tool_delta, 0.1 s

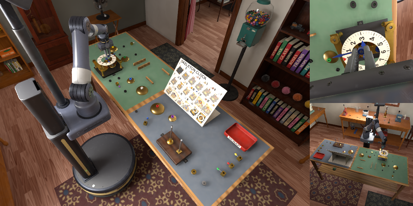R -385 915 1279, 1 100 0, -75 0 -66, 15. Base. Camera 1099, 0 77 64, 100 1 0

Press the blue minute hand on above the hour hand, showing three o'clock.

R461500509501499506492 B500500500
